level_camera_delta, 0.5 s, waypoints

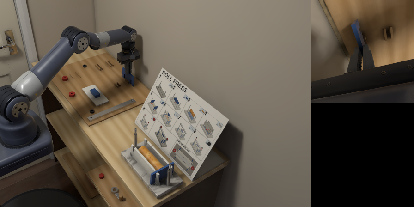R -99 1043 1533, 0 100 0, -81 0 -59, 7. Base. Camera 1122, 3 63 77, 100 -4 0

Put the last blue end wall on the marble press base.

R490414343499450501493
